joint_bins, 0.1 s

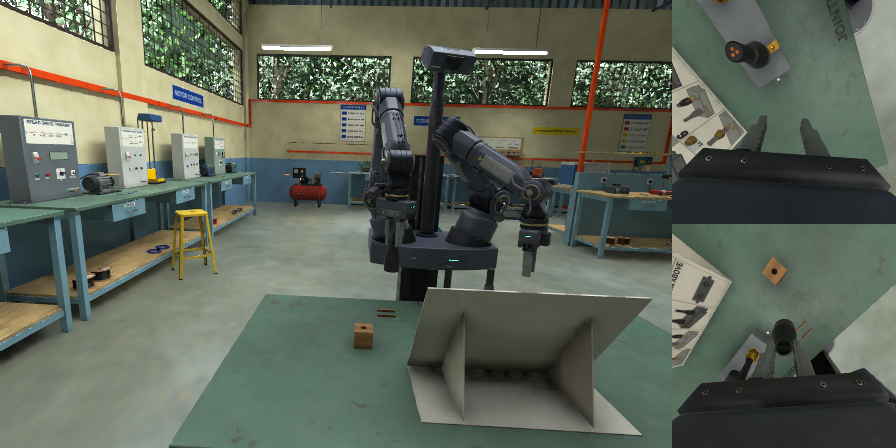R joints -47 27 -47 109 -1 53 49, 416 -181 271, 0 0 -100, -70 -71 0, 24. L joints -59 66 -85 114 -125 -59 9, 416 205 204, 2 3 -100, -82 57 0, 48. Torso joints 590. Base. Camera 1428 -295 515, -98 -5 -19, -6 100 3

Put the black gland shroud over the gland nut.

120 132 133 120 131 137 138 0 134 128 130 126 130 127 131 111 128 128 128 128
